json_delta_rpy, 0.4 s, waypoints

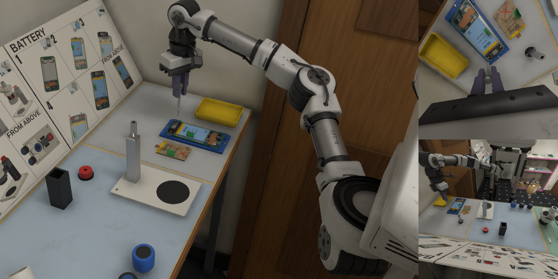R 795 -282 981, 0 0 -100, 31 95 0, 14. Base. Camera 281 561 1577, 34 -72 -61, -86 -50 10

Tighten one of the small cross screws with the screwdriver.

{"arm": {"position": {"x": 0.2, "y": 0.5, "z": -4.3}, "rotation": {"roll": 0.0, "pitch": 0.0, "yaw": -0.2}, "grip": 0.00}, "base": {"forward": 0.2, "left": 0.0, "turn_left": 0.0}}
